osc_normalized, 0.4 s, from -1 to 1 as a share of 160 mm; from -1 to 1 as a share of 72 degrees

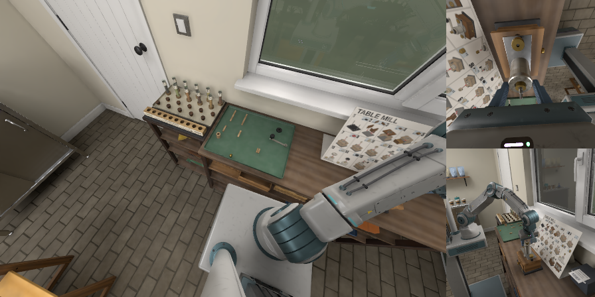R 402 -434 179, 3 45 -89, -100 5 -1, 52. Base. Camera -14 173 755, 47 18 -87, 35 -94 0

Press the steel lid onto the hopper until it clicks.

[0.008, -0.008, 0.017, 0.000, 0.000, 0.000, 0.23, 0.000, 0.000, 0.000]
